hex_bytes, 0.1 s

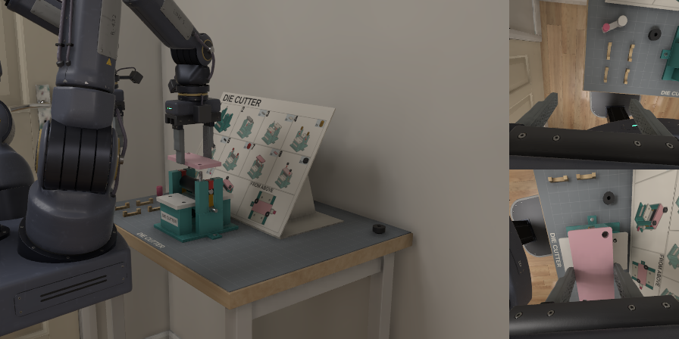R -128 259 1204, 0 100 -1, 78 0 62, 57. L -352 252 1364, 0 100 -1, 61 -1 -79, 110. Base. Camera 422, 0 23 97, 100 -1 0

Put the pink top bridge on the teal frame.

7F180481A803800818919800800800800800800010800800800
